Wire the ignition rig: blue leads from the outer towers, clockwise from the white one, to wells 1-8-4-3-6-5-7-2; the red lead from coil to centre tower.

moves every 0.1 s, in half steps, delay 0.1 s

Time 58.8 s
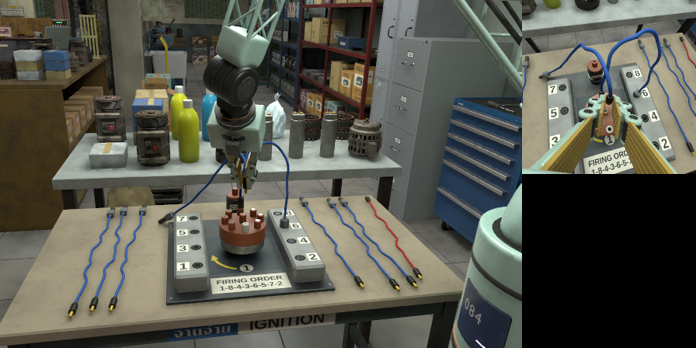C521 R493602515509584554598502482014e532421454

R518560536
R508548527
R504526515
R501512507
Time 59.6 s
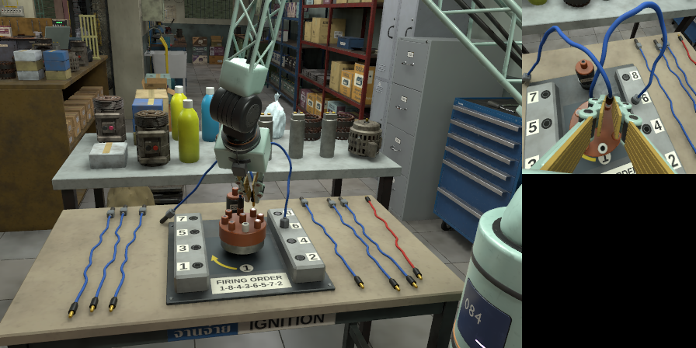C521 R497614523511582556598501480014e523433462

hold
R501498502
hold
hold
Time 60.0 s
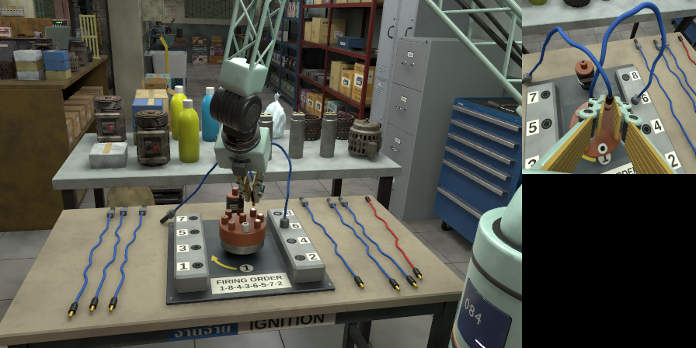C521 R497614523511582556598501480014e523433462

hold
hold
hold
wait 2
R497508500500500503500
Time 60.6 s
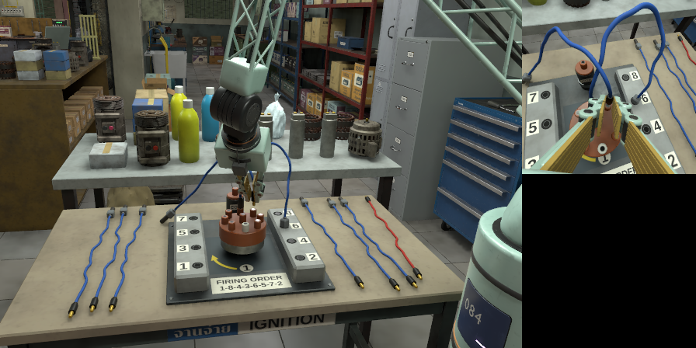C521 R497614523511582556598501480014e523432462

R497516500498500504500
R499520498
R500518500
R500518500
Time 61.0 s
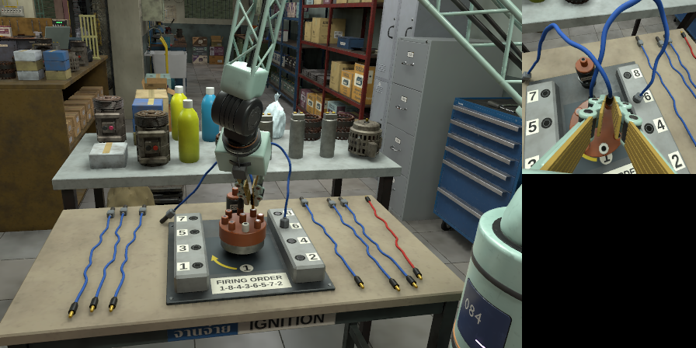C521 R497617523510583555598502480014e522434463

R500522500
R500524503497500500500
R501524504494500502500
R501526507
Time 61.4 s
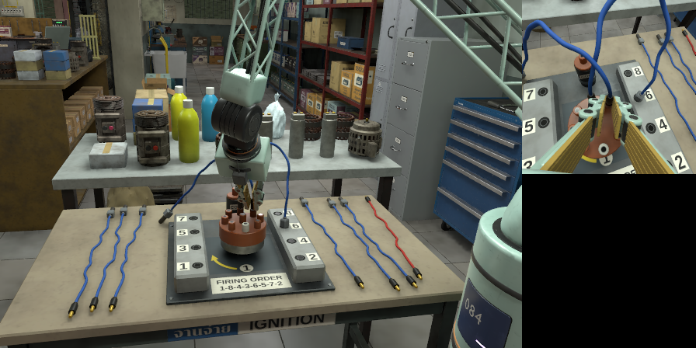C521 R497620523510583555598501479014e520437464

R501528507494500502500
R499530506
R499526506
R500514503497498502500
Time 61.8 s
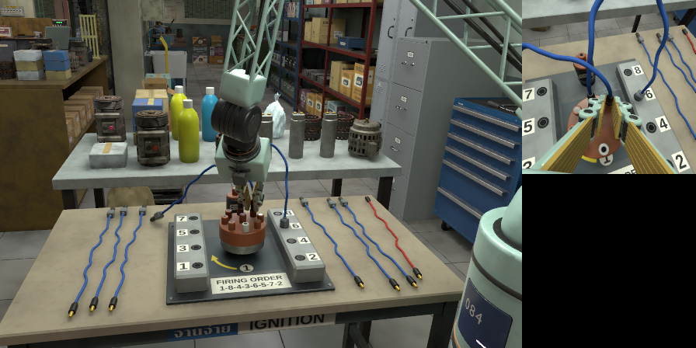C521 R497620523511583555598501479014e519437464

R498500501498498501500
R498498501500500500500
hold
hold
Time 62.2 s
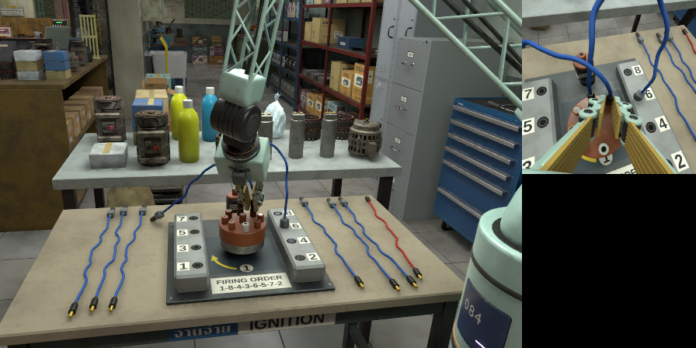C521 R497620523511583555598501479014e519437464

hold
hold
hold
R500498500
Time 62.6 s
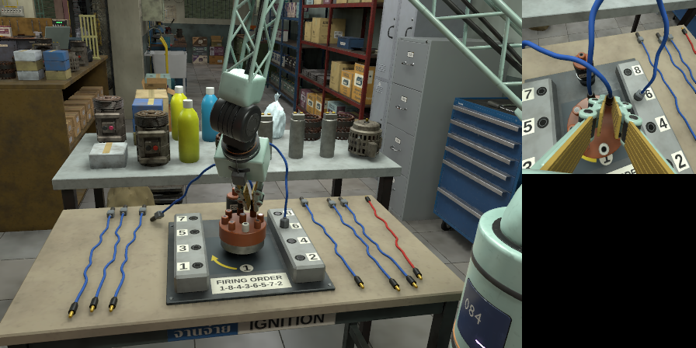C521 R497620523511583555598501479014e519437464

R498498501500500500510
hold
hold
hold
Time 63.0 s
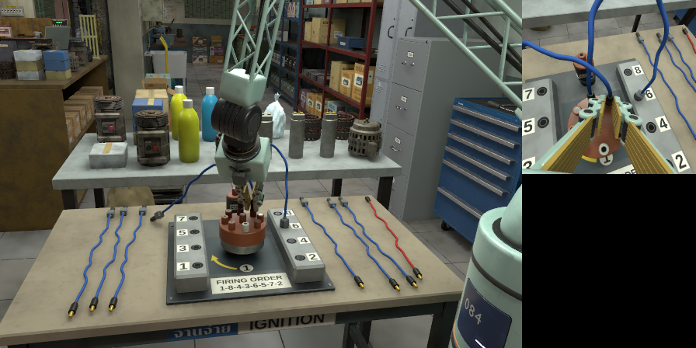C521 R497620523511583555598502479017e520437464

R500498497
R499480488
R494456477
R487428467500496500500
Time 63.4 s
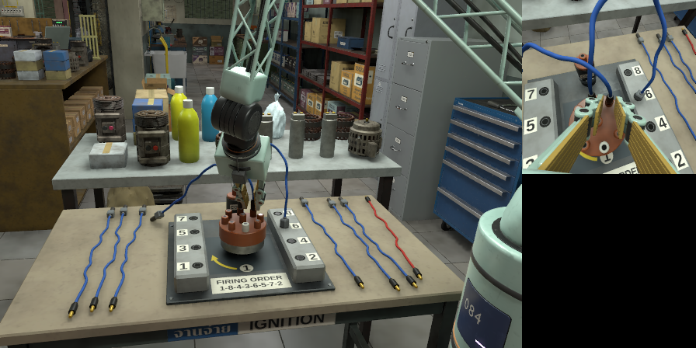C521 R496618521510583555598502479024e520436463

R474414464499492498500
R457416478495488497500
R438430495489484493500
R425448518484482490500
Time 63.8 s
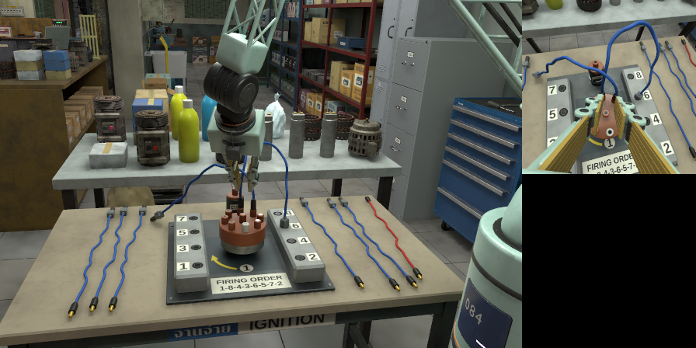C521 R490601515507584554599501486024e530424454

R422464530483480491500
R424474536481480495500
R425484541480478498500
R425486544480476500500
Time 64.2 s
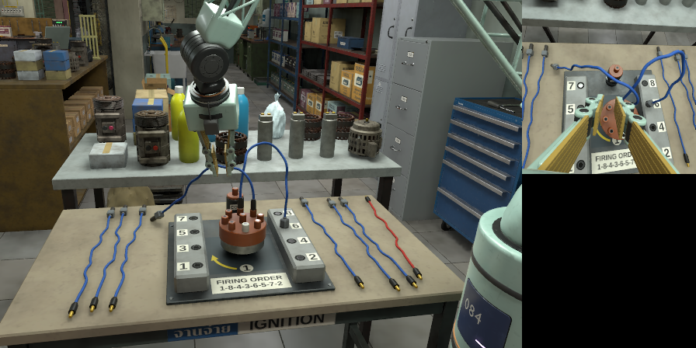C521 R474593521506590544600493500024e533422458

R427494547480474503507
R431504551479474506500
R435514553481472508500
R440524557480472510500
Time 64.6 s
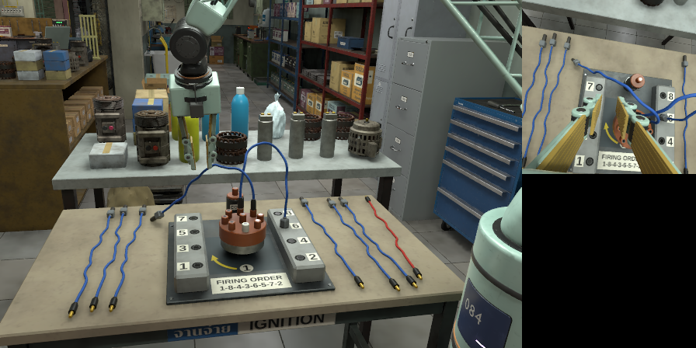C521 R459592530500595530598494519031e533426468

R448530556481472512500
R454540559483472514500
R462548555484472515500
R465552556485470517500
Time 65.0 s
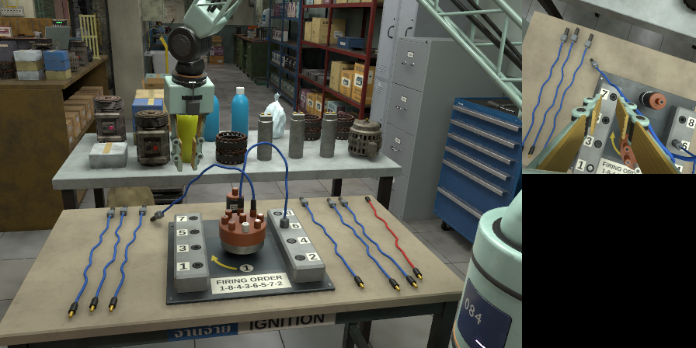C521 R448599541490598516592503538031e531434481

R469556557486470518500
R468558556490470520500
R469560555493470523500
R468562553496470524500
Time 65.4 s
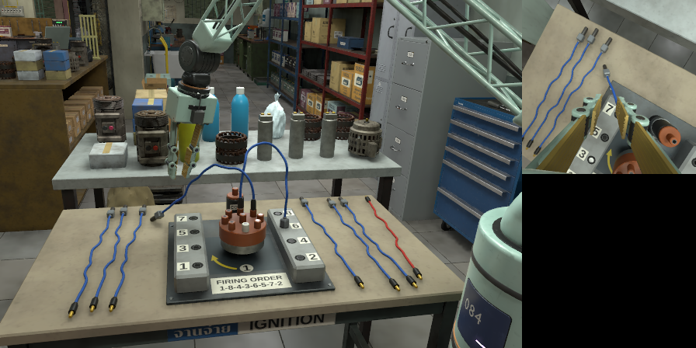C521 R441610552478597503581516556031e529446496

R467572552497472522500
R462578545499476521500
R465576530501484517500
R475564514
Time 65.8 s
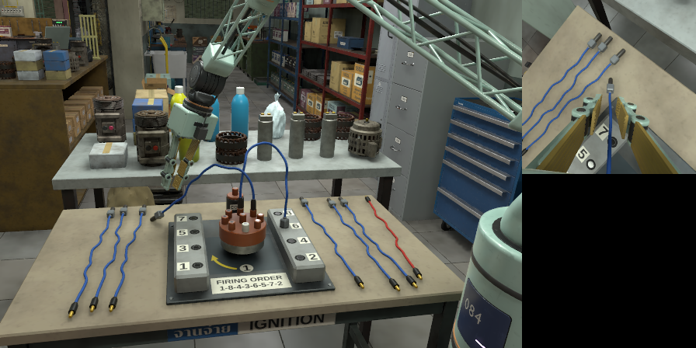C521 R433624562466594495566527570031e527460510

R487538503502498506500
hold
hold
hold
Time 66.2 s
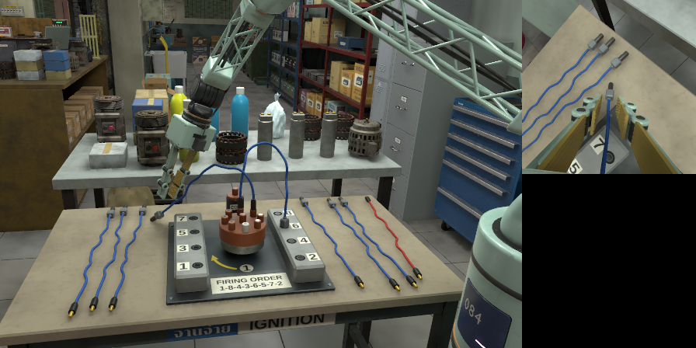C521 R430630563463593495564529571031e525468513

hold
hold
R502502499
hold
R502502499
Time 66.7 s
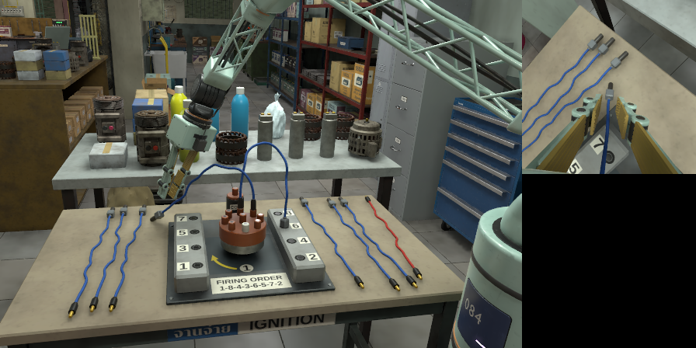C521 R431630563463593496564529571031e525468513

hold
hold
R497504500
R490524497502500499500
R482548496
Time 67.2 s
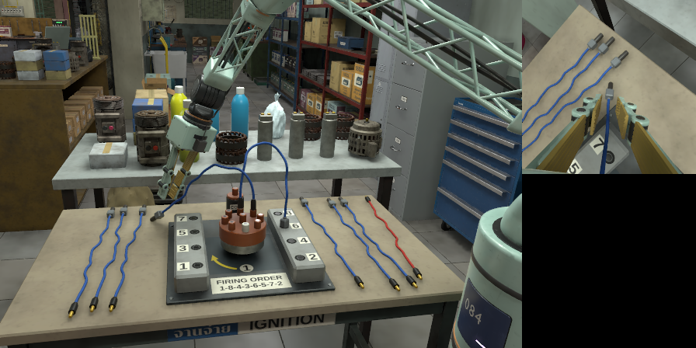C521 R431631563463593496564529571031e525468513

R476564496503498498500
R476562499
R480550498502500499500
R484536500
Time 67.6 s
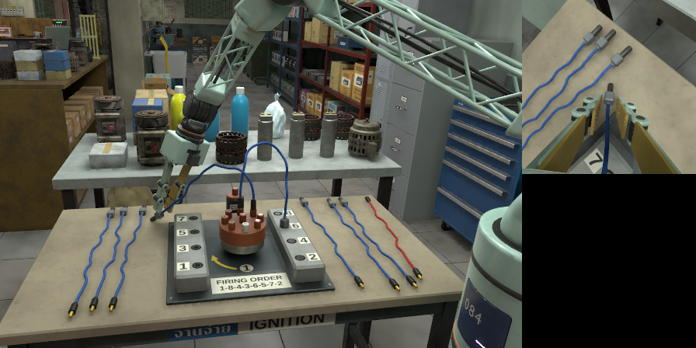C521 R426644562465593496564527572031e519478514

R493520498
hold
R500500500
R500498500501500502469
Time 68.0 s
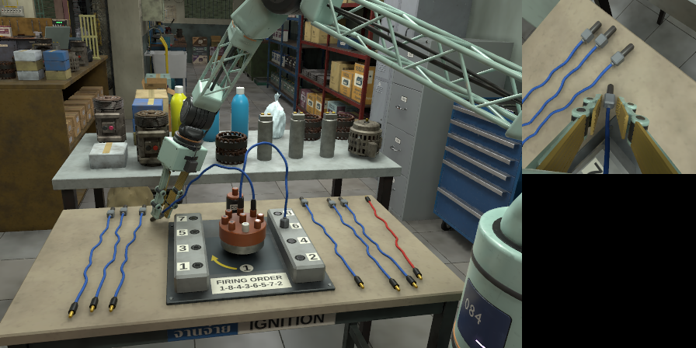C521 R425647562465593497564527572031e517482514

hold
R500500500500500500500
hold
hold
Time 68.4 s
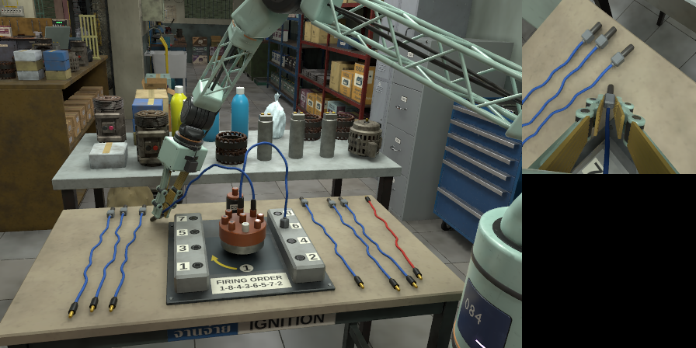C521 R425647562464593497564527572021e517482514

hold
hold
hold
R504474499
R509448495498500497500
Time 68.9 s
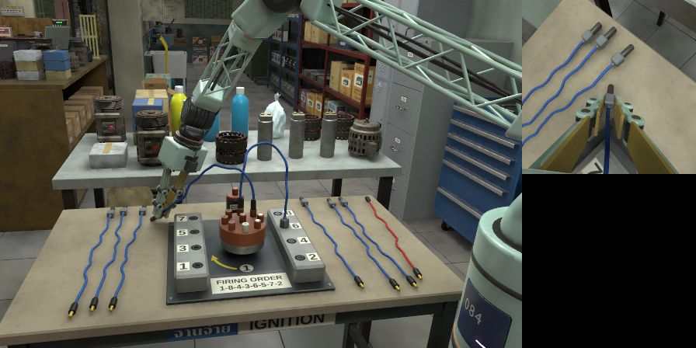C521 R425647562464593497564527572020e517482514

R516424482493500488500
R520428464489500476500
R521448446486498465500
R525466435483496462500
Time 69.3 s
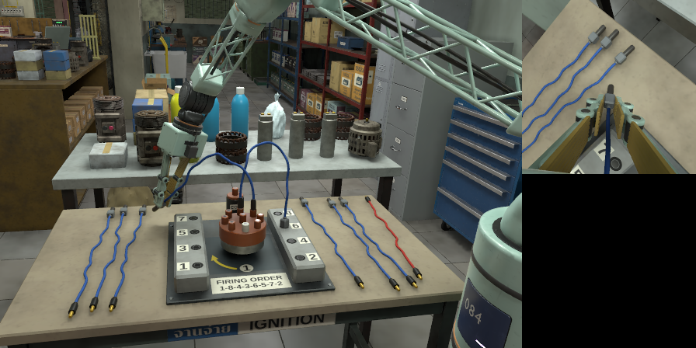C521 R427634558470595493566525571020e520472511

R528474435482496461500
R533468438480496462500
R538460448480496462500
R540460451480494462500
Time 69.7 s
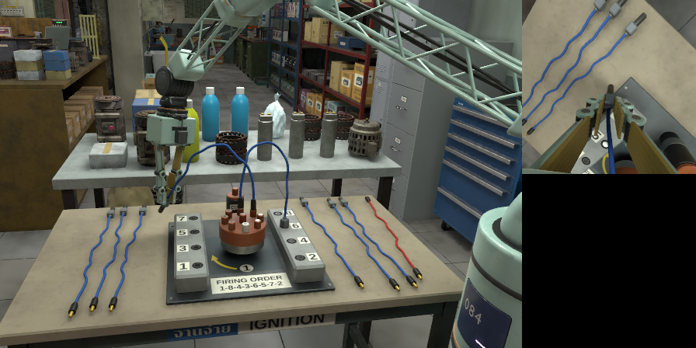C521 R433627545495598483569516570020e515474505

R543456454479494460500
R544456455479494460500
R548466455478492462500
R551482452479492463500
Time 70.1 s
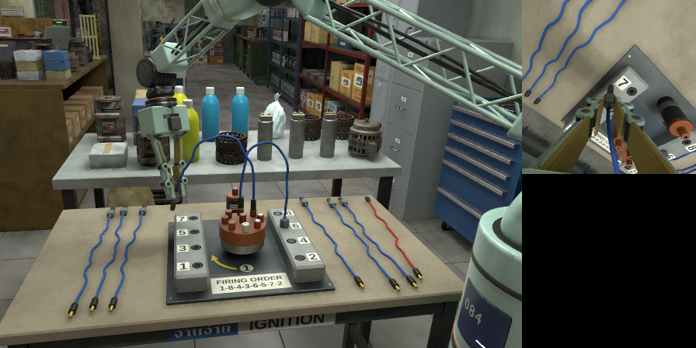C521 R442618536520594471570507571020e510480503

R550512451481494469500
R547542456485494474500
R535554467
R522548480
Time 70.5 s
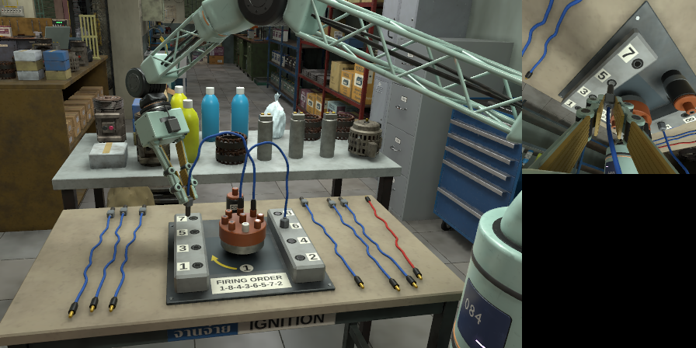C521 R452619526540584462567502574020e505490502

R511526491
hold
hold
R500498500500500500500
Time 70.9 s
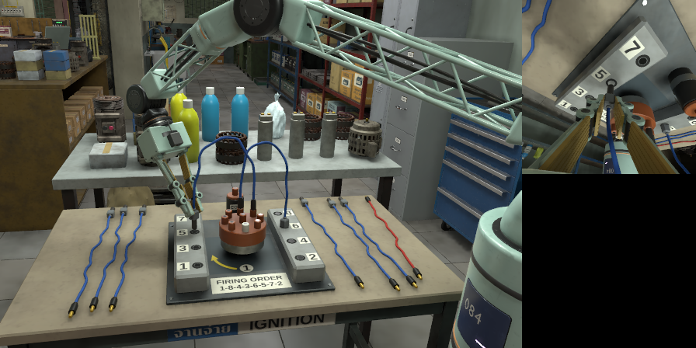C521 R455626524542582461567501575020e504494503

hold
hold
R500508500500500497500
R500516500
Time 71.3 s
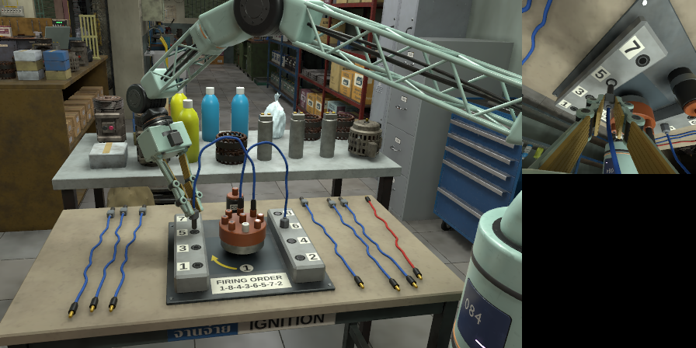C521 R455625524542582461567501575020e504494503

R499522498500500497500
R502520499
R502520499
R500520500
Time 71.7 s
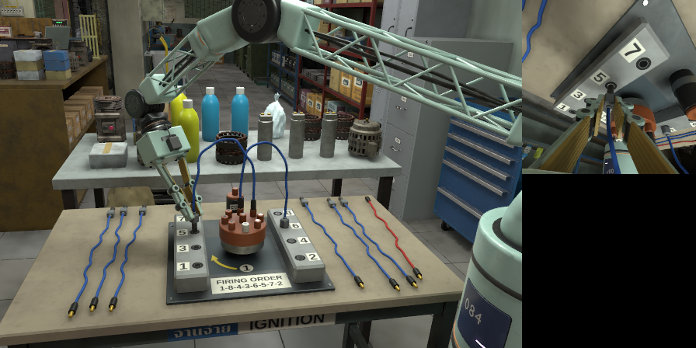C521 R455629523544581461567500575020e502498503

R500520500
R500522500
R502524499
R503526498501500502500
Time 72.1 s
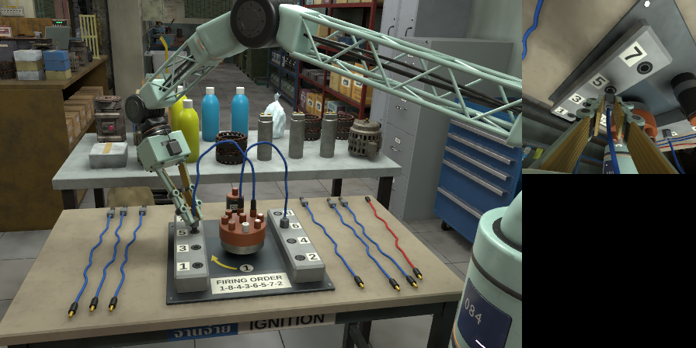C521 R455632524544581461567500574020e502500503

R505530496502500503500
R506536495
R506540495
R506538495501500502500
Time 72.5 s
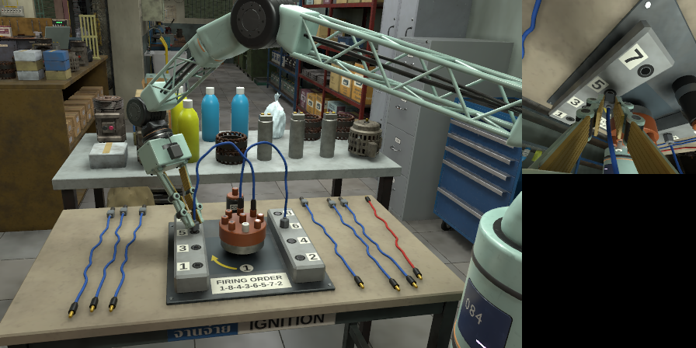C521 R455635523543582462567500574020e502500503

R506532495
R505528496
R503514498500500497500
R500500500
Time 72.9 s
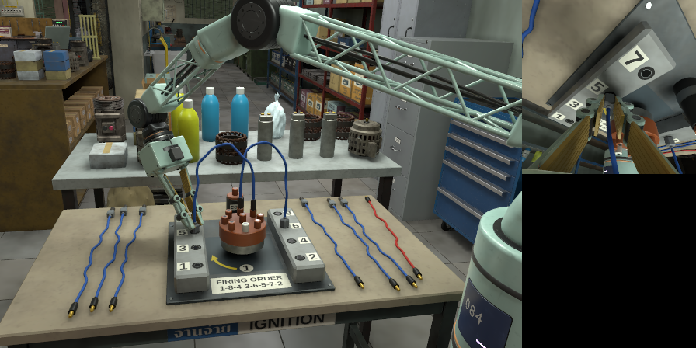C521 R455636523542582461567501574020e502501504

R500498500500500497500
hold
hold
R500498500499500498516
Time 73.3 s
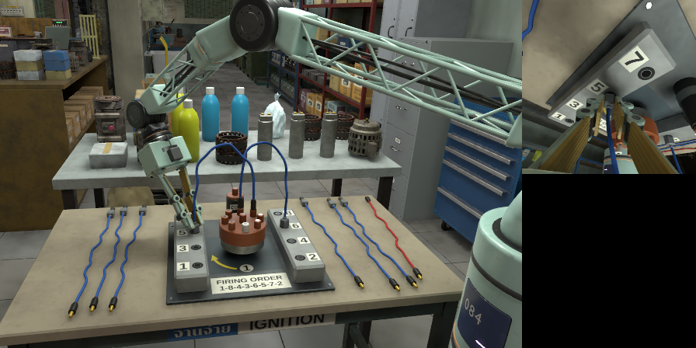C521 R455636523543581461567500574020e501502504

hold
R500498500
hold
R498496501
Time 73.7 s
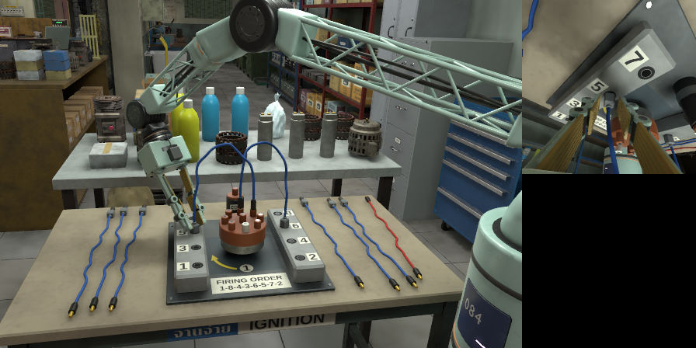C521 R455636523544581461567500574037e501502504

R489476509
R478452517
R458430518499504498500
R444428506498508497500
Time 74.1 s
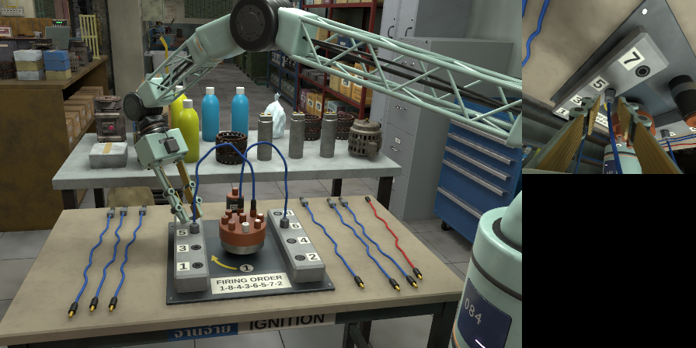C521 R452629526544581461567500574036e501502504

R434462471495518494500
R435506434490528490488
R444542412487534490500
R453552407485536491500
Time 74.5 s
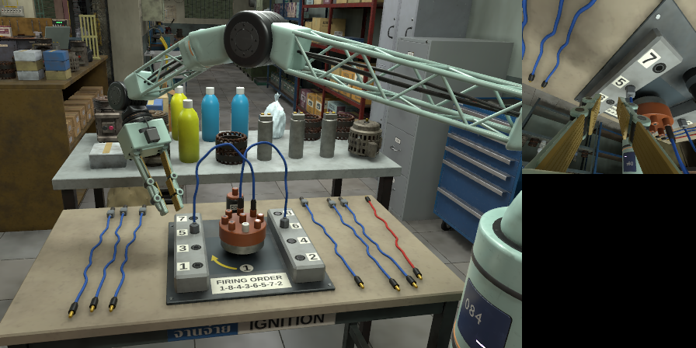C521 R438624518541578452577499564029e498510502

R458546404484536492500
R455540401483538495500
R456528395482538496500
R459512392483538498500
